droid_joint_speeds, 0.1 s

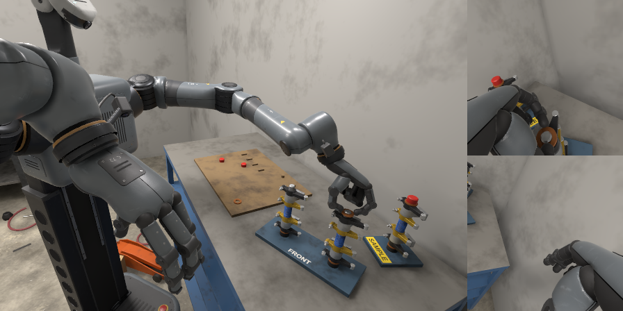R joints 58 87 -32 105 -98 79 -146, 549 -258 331, 0 0 -100, 100 0 0, 96, tips 17 -13 122, 29 106 123, 6 107 125, -18 107 121. L joints 79 45 -75 69 67 -56 76, 788 142 189, 5 -34 -94, -93 -36 8, 13, tips 18 -25 108, 26 -64 110, 6 -45 64, -14 -43 56. Torso joints 687. Base. Camera 743 -440 586, -38 81 -44, 90 44 3

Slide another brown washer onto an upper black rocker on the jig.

[0.00, 0.00, 0.00, 0.00, 0.00, 0.00, 0.00, 0.00, 0.000, 0.000, 0.000, 0.000, 0.000, 0.000, 0.000, 0.000, 0.000, 0.000, 0.000, 0.000, -0.03, 0.00, -0.01, 0.00, -0.02, 0.03, 0.01, 1.00, 0.000, 0.000, 0.000, 0.000, 0.000, 0.000, 0.000, 0.000, 0.000, 0.000, 0.000, 0.000, 0.000, 0.000, 0.000, 0.00]
